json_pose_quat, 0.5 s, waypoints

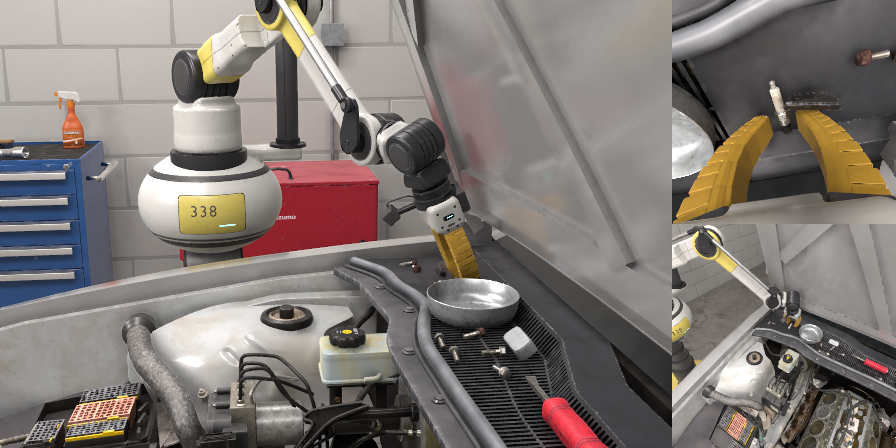R 635 420 8, -7 39 -92, -100 -5 6, 31. Camera 1851 -17 440, -95 16 -25, 17 99 0
{"arm": {"position": [0.635, 0.420, 0.008], "rotation": [0.117, -0.704, 0.681, 0.166], "gripper": 0.031}}

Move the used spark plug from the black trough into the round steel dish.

{"arm": {"position": [0.635, 0.422, 0.003], "rotation": [0.113, -0.704, 0.680, 0.170], "gripper": 0.011}}
